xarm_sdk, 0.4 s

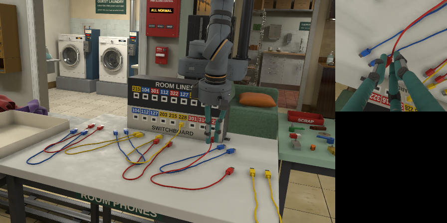R 509 145 63, -17 -1 -98, 93 -33 -16, 18. Base. Camera 1434 292 396, -92 -30 -26, -32 94 5
arm.set_servo_cartesian([509.1, 144.5, 62.7, -170.7, 4.0, 71.0])
arm.set_gripper_position(122)
base.move(0.0, 0.0, 0.0)

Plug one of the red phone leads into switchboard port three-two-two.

arm.set_servo_cartesian([448.1, 129.8, 69.7, -170.4, 4.4, 79.1])
arm.set_gripper_position(62)
